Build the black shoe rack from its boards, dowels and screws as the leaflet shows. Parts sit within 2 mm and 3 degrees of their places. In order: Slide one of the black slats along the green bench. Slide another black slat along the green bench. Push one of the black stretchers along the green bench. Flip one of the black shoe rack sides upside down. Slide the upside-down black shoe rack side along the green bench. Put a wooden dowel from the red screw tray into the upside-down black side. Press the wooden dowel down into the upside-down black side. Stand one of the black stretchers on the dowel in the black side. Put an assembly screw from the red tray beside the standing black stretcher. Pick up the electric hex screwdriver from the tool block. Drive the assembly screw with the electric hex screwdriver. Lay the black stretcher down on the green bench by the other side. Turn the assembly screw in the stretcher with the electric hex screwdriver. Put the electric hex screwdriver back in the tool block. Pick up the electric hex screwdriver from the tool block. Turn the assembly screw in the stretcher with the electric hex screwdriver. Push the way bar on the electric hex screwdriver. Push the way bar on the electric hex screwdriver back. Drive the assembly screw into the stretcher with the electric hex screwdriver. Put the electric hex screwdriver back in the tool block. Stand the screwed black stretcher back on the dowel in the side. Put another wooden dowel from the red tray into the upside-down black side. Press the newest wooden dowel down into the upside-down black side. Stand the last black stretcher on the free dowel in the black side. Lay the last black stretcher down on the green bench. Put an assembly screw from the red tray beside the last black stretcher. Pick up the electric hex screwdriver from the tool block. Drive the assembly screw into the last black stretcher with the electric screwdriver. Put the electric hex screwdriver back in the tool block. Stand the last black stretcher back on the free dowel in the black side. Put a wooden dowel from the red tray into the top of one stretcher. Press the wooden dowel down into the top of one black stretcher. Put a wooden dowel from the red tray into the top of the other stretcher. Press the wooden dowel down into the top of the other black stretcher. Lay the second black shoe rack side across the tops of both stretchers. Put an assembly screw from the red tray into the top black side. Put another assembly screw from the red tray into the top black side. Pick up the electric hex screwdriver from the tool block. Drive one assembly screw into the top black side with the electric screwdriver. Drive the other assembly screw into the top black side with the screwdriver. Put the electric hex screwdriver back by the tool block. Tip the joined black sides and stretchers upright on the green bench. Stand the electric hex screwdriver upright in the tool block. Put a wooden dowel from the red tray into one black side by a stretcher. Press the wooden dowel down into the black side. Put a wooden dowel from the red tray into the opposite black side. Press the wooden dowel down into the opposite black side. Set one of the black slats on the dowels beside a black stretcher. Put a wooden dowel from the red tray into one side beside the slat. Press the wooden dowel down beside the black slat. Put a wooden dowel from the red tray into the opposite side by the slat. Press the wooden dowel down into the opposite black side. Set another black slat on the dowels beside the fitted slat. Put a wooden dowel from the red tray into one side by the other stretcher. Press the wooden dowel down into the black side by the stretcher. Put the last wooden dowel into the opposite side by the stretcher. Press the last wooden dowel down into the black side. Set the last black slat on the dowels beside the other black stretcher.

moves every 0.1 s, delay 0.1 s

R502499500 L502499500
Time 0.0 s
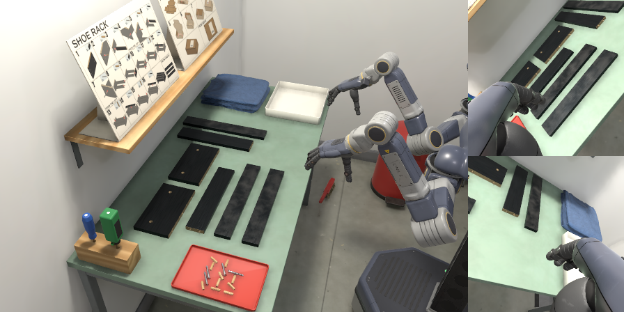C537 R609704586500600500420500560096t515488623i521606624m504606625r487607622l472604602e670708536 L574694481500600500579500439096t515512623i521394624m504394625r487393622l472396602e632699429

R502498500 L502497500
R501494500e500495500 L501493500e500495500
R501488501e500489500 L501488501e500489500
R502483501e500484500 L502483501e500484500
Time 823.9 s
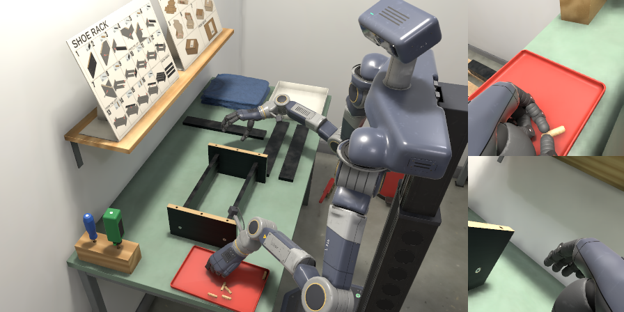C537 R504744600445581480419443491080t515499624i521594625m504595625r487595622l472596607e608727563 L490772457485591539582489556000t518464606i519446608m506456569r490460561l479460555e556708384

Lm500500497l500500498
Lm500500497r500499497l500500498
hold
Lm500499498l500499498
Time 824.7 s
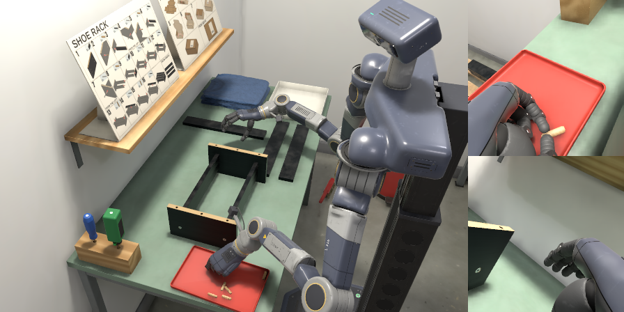C537 R504744600445581480419443491080t515499624i521594625m504595625r487595622l472596607e608727563 L490772458486591539582489556000t518464606i519446608m507455563r490459557l478459551e556708384

L500492500t500496498i501505497r500498499
L501488499500501500500i501504497
L501487499m500500501r500499500
L500489500
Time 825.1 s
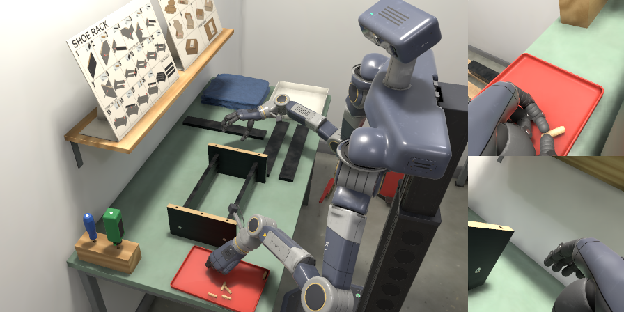C537 R504744600445581480419443491080t515499624i521594625m504595625r487595622l472596607e608727563 L490769458486591539583489555000t518464606i519446608m507455563r490457556l478459551e555707383

L500493500
hold
hold
hold
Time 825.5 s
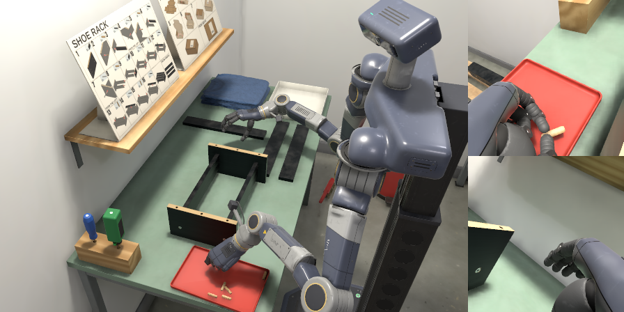C537 R504744600445581480419443491080t515499624i521594625m504595625r487595622l472596607e608727563 L490766458486591539583489555000t518464606i519446608m507455563r490457556l478459551e555707383

hold
L501500499
L500501498
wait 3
L501492500
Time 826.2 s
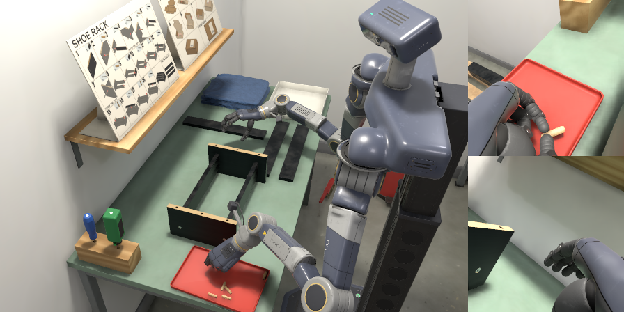C537 R504744600445581480419443491080t515499624i521594625m504595625r487595622l472596607e608727563 L489766457486591539583489555000t518464606i519446608m507455563r490457556l478459551e555707383

L501484500
L501476503499501501500e492494498
L500469508498503503500e487493500
L500462513497505504500e483493503
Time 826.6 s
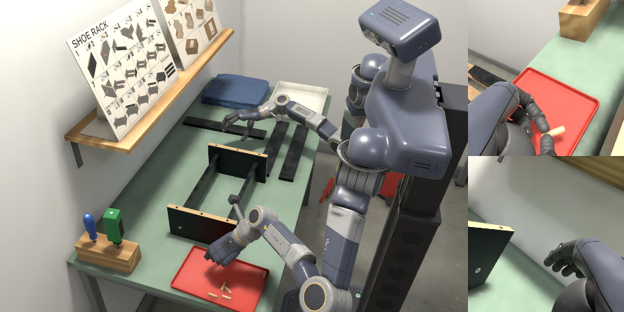C537 R504744600445581480419443491080t515499624i521594625m504595625r487595622l472596607e608727563 L489758458485591539584491554000t518464606i519446608m507455563r490457556l478459551e554705382

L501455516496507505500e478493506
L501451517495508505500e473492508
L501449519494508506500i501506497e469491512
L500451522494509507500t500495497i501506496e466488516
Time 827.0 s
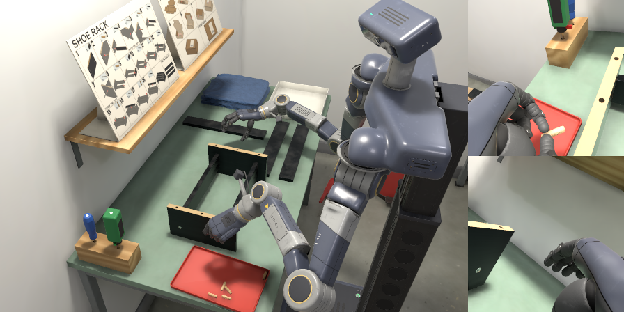C537 R504744600445581480419443491080t515499624i521594625m504595625r487595622l472596607e608727563 L489738465483592534589500545000t518464606i519446608m507455563r490457556l478459551e545702384

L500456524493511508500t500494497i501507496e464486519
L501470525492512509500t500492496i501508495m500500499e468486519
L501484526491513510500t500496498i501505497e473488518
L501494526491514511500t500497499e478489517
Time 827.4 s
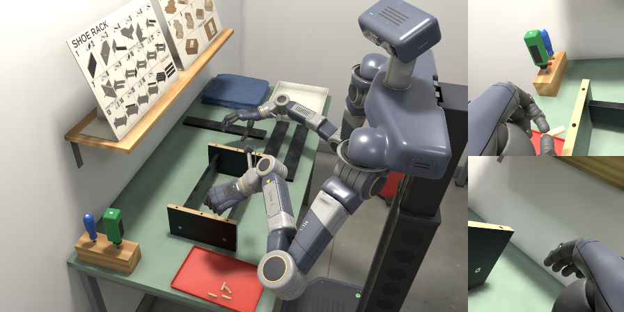C537 R504744600445581480419443491080t515499624i521594625m504595625r487595622l472596607e608727563 L489722476476593527594516529000t518464606i519446608m507455563r490457556l478459551e530696392

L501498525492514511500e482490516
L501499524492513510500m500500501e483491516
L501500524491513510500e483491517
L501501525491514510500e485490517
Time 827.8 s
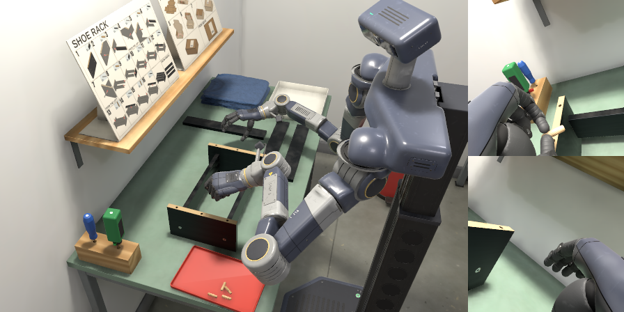C537 R504744600445581480419443491080t515499624i521594625m504595625r487595622l472596607e608727563 L488721487466592520594533505000t518464606i519447608m507455563r490457556l478459551e521692399

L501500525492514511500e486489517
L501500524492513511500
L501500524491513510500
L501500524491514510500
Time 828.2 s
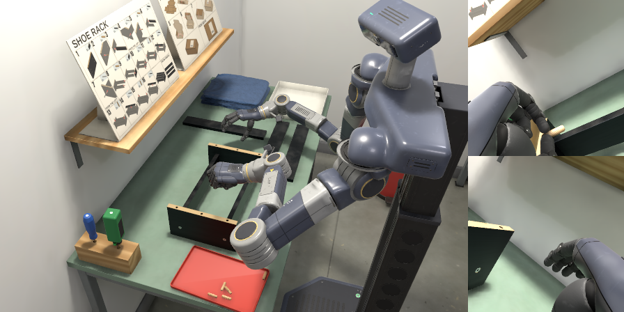C537 R504744600445581480419443491080t515499624i521594625m504595625r487595622l472596607e608727563 L488722498455588516586547481000t518464606i519447608m507455563r490457556l478459551e514687407

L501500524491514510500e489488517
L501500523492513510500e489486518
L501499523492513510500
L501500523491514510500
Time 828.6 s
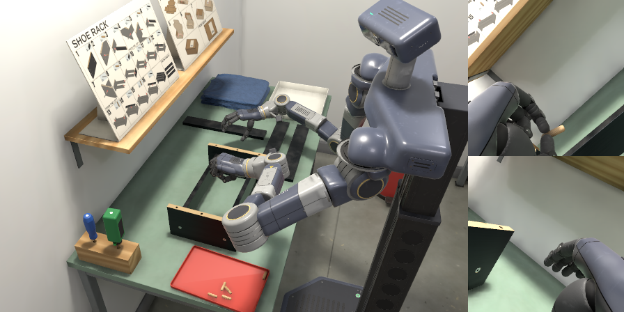C537 R504744600445581480419443491080t515499624i521594625m504595625r487595622l472596607e608727563 L488722508445583514572555458000t518464606i519447608m507455563r490457556l478459551e509682415

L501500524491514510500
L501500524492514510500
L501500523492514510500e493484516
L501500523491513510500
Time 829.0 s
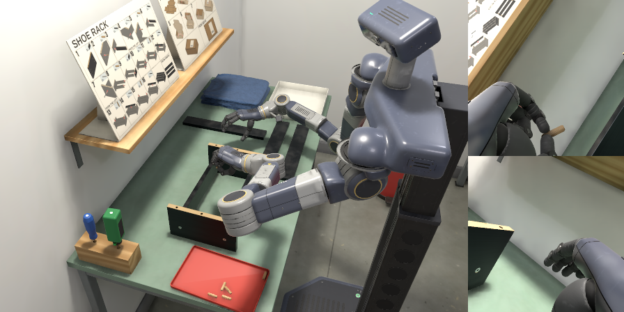C537 R504744600445581480419443491080t515499624i521594625m504595625r487595622l472596607e608727563 L487722519436575516552557437000t518464606i519447608m507455563r490457556l478459551e506677423

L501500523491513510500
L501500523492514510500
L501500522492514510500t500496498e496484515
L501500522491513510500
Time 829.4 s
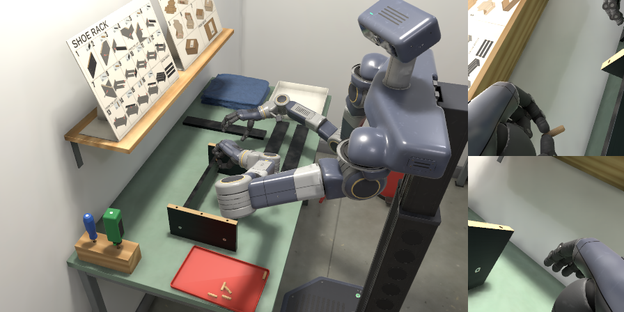C537 R504744600445581480419443491080t515499624i521594625m504595625r487595622l472596607e608727563 L487722530429567520528554420000t518464606i519447608m507455563r490457556l478459551e504671430

L500500523491513510500
L500500523492514510500
L501499522492514510500
L501500522491514510500e500485517
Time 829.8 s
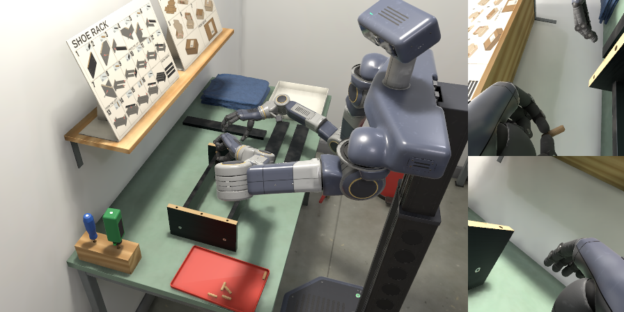C537 R504744600445581480419443491080t515499624i521594625m504595625r487595622l472596607e608727563 L487722541423559526503544410000t518464606i519446608m507455563r490457556l478459551e503665438

L500500523491514510500t500495498e501484519
L500499523491513510500t500496498e502488519
L500500522491513510500t500495498i501506497e502488518
L500502523492514510500t500494497i501506496m500500499
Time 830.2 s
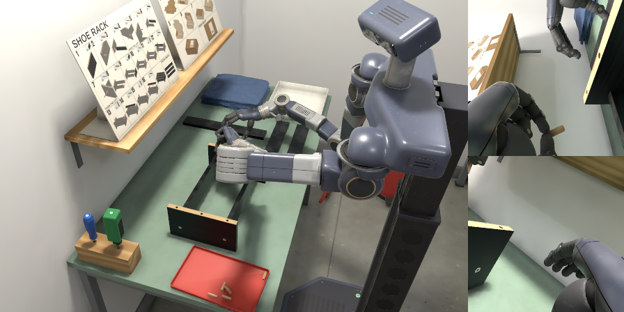C537 R504744600445581480419443491080t515499624i521594625m504595625r487595622l472596607e608726563 L486722552421551534479530407000t518464606i519446608m507455563r490457556l478459551e503659446

L500504524492514509500t500495498
L500508526491513509500t500496498i501505497
L500511527492512509500t500495498
L500514525494511508500t500494497i501506496e507513522
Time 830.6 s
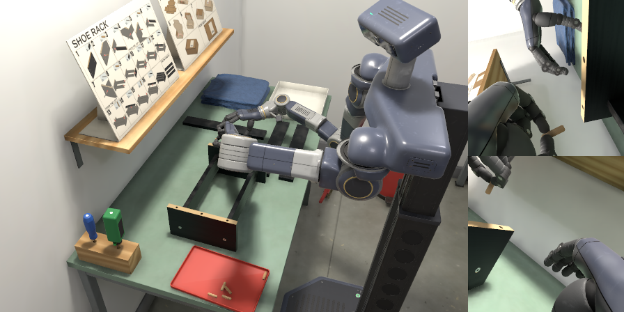C537 R504744600445581480419443491080t515499624i521594625m504595625r487595622l472596607e608727563 L486725564422545544457512411000t518464606i519447608m507455562r490457556l478459551e505657454

L500513522495509506500t500493496i502507495e507513519
L500511516496506504500t500492496i502508495e505515511
L500507510497504503500t500491495i502509494e504512508
L501503504t500491496
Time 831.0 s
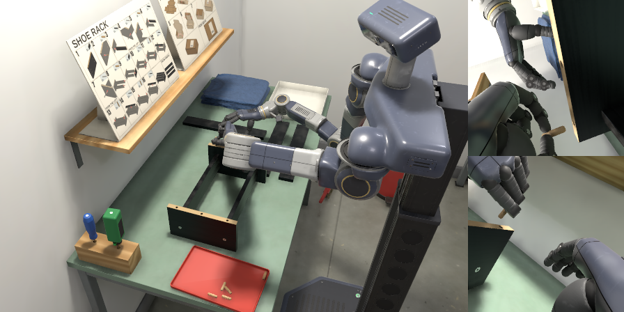C537 R504744600445581480419443492080t515499624i521594625m504595625r487595622l472596607e608727563 L485731574424542550446502416000t517464606i521447608m507455562r490457556l478459551e508662462

L501499501500501501500t500494497i499506496
Lt500497498i500504497
hold
Lt501497499m500500501
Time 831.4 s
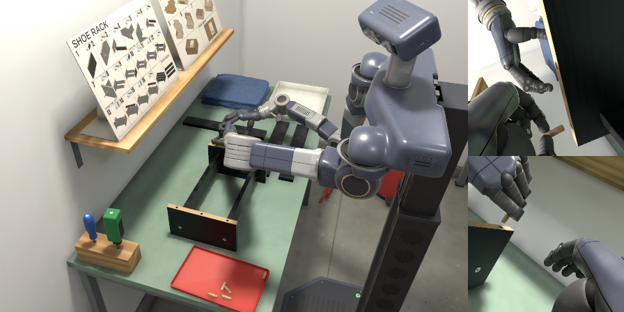C537 R504744600445581480419443491080t515499624i521594625m504595625r487595622l472596607e608726563 L485731575424541551445500417000t517464606i519446608m507455562r490457556l478459551e508663464

hold
L501498498
hold
L501498498
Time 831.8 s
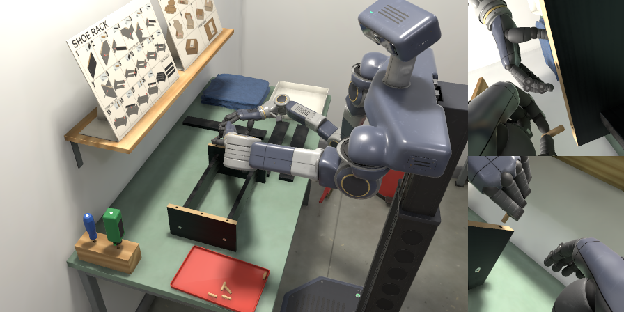C537 R504744600445581480419443491080t515499624i521594625m504595625r487595622l472596607e608726563 L485731575424541551444500417000t517464606i519447608m507455563r490457556l478459551e508663463

hold
hold
hold
L501502499501500503500
L501504499501500507500
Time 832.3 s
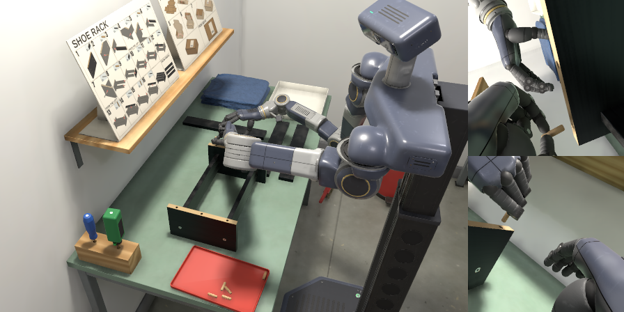C537 R504744600445581480419443491080t515499624i521594625m504595625r487595622l472596607e608726563 L485730575424540551445500417000t517464606i519447608m507455563r490457556l478459551e508663463

L501504499501500508500
L501503499501500506500e501510500
L501502498500500503500
hold
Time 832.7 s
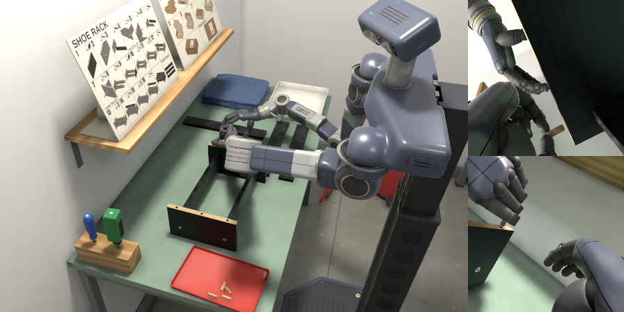C537 R504744600445581480419443492080t515499624i521594625m504595625r487595622l472596607e608726563 L485733575420533551445496417000t517464606i519447608m507455563r490457556l478459551e509666464

hold
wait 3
L501500499
hold
L501501500
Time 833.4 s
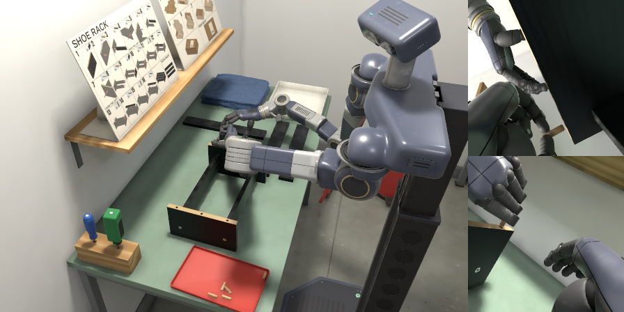C537 R504744600445581480419443491080t515499624i521594625m504595625r487595622l472596607e608727563 L485733575420532551445495417000t517464606i519447608m507455563r490457556l478459551e509666464

L501502499
L502503499
L501503499
L501503499
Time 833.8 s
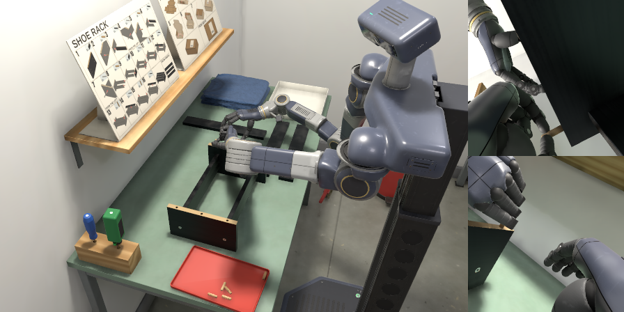C537 R504744600445581480419443491080t515499624i521594625m504595625r487595622l472596607e608727563 L485734575420532551445495417000t517464606i519447608m507455563r490457556l478459551e509668464

R500499499 Lt500495498i501505497
Lt500494498i501506497
Lt501493497i501507496
Lt502492496
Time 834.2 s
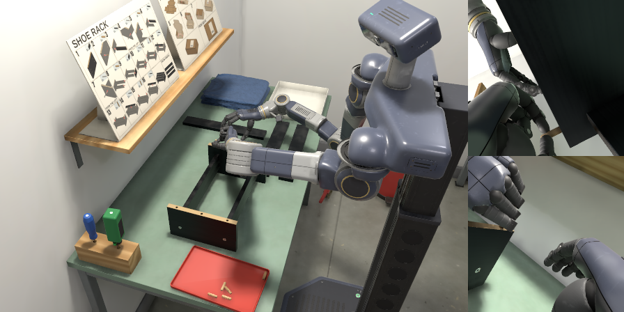C537 R504744600445581480419443491080t515499624i521594625m504595625r487595622l472596607e608727563 L485734575420532551445495417000t517464606i519447608m507455563r490457556l478459551e509669464

L501499499i502508495m500500499
hold
hold
hold
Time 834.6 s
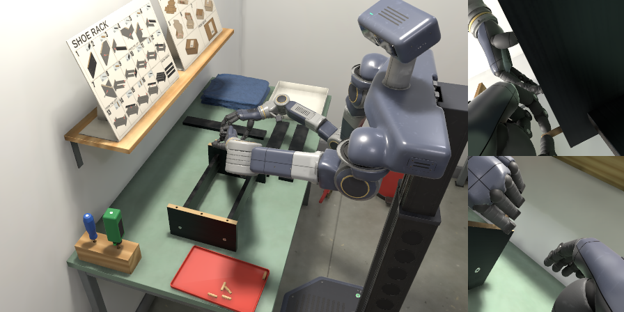C537 R504744600445581480419443491080t515499624i521594625m504595625r487595622l472596607e608727563 L485734575420532551445495417000t518464606i521447608m507455562r490457556l478459551e509668464

hold
L501499499
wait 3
Lt500493497i499507496
Lt500497499i499503499
Lt500501500i500499500
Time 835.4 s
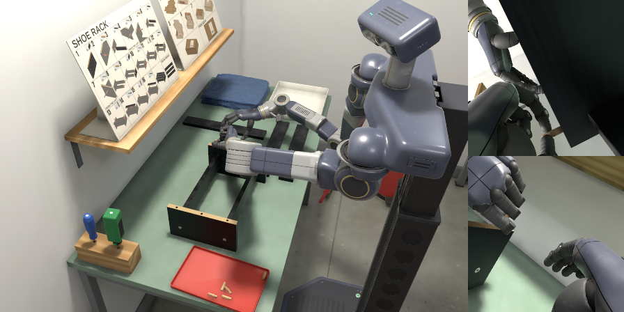C537 R504744600445581480419443491080t515499624i521594625m504595625r487595622l472596607e608727563 L485734575420532551445495417000t518465606i521447608m507455562r490457556l478459551e509668464

Lt501502500i501498500
Lt501504500i501496500
Lt500505501i501495500
Lt499505500i499492500m500501505r500500503l500502502
Lt499501500i498494500m500502507r500500504l500502505
